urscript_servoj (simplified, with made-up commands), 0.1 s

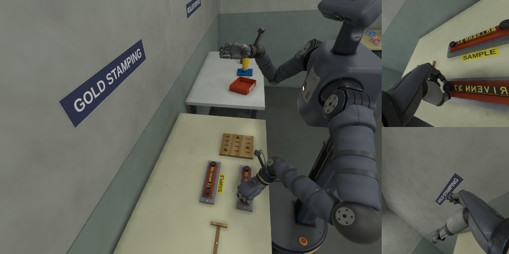R joints 23 39 -9 140 58 -33 95, 433 -82 1397, 5 98 17, 98 -9 20, 96, tips 15 -12 123, 21 106 124, 4 106 125, -13 107 122, -28 104 102. L joints 13 72 -65 132 1 -75 106, 336 323 896, 0 0 -100, -87 -49 0, 10, tips 14 -29 124, 15 -64 125, 7 -44 71, -10 -40 63, -21 -39 56. Torso joints 832. Base. Camera 396 820 1726, 23 -73 -65, -97 -23 -9
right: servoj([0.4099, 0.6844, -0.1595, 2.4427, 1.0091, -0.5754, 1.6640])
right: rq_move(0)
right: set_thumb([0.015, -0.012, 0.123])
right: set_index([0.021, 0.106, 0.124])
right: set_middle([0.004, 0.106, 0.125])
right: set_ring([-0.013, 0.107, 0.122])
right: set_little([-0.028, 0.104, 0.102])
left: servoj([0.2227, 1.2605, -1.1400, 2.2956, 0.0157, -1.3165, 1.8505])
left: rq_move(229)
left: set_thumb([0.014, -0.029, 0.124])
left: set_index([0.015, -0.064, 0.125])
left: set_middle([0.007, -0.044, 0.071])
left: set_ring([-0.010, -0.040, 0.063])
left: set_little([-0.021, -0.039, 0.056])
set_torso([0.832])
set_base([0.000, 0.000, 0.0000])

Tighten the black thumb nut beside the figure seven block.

right: servoj([0.4105, 0.6839, -0.1605, 2.4417, 1.0089, -0.5753, 1.6634])
left: servoj([0.2190, 1.3353, -1.1583, 2.2913, -0.0185, -1.1260, 1.7384])
left: rq_move(255)
left: set_thumb([0.020, -0.070, 0.103])
left: set_index([0.023, -0.025, 0.103])
left: set_middle([0.007, -0.043, 0.068])
left: set_ring([-0.010, -0.040, 0.060])
left: set_little([-0.020, -0.039, 0.055])
set_base([0.000, 0.000, -0.0002])
